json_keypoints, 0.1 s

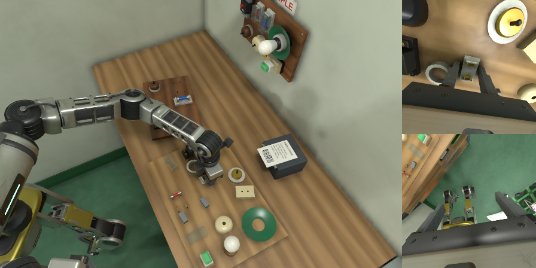R 352 -196 331, 0 0 -100, 0 -100 0, 110. L 551 231 22, 0 0 -100, 54 -84 0, 41. Base. Camera 576 -224 933, -6 57 -82, 100 9 -1
{"right": {"points": [352.3, -196.5, 451.0, 352.3, -131.5, 331.0, 352.3, -261.5, 330.9]}, "left": {"points": [551.2, 230.9, 141.6, 567.1, 205.3, 21.5, 534.4, 256.8, 21.6]}, "base": [0.0, 0.0, 0.000]}

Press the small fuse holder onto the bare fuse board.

{"left": {"points": [551.1, 230.7, 141.7, 556.3, 222.0, 21.7, 545.1, 239.7, 21.8]}}
